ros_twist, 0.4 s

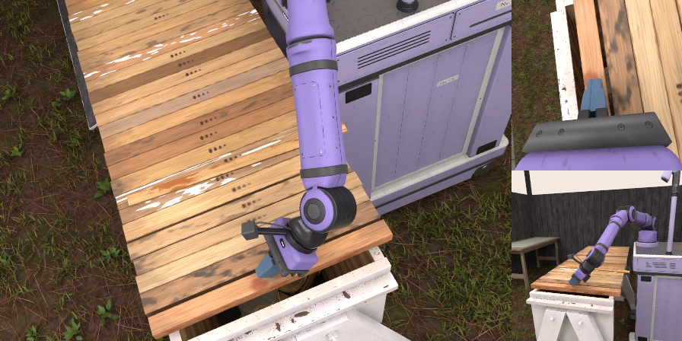R 652 702 344, 68 -1 -73, 0 -100 0, 0. Camera 700 1131 1281, -9 -57 -82, -93 35 -14

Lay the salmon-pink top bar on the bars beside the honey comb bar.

twist: {linear: {x: 0.003, y: 0.053, z: 0.016}, angular: {x: 0.00, y: 0.00, z: 0.00}}
gripper: {position: 0.000}
